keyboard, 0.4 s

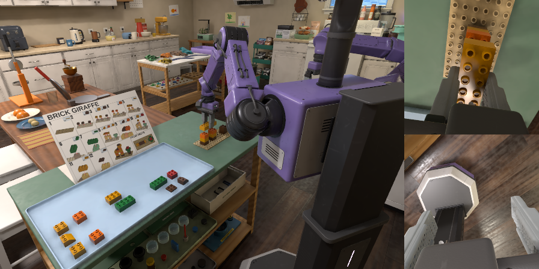R 502 327 1049, 0 100 0, 94 0 33, 94. L 23 513 1095, 0 100 0, 76 0 -65, 31. Base. Camera 618, -1 46 89, 100 2 0

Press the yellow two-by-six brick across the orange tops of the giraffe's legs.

L> f16 x9
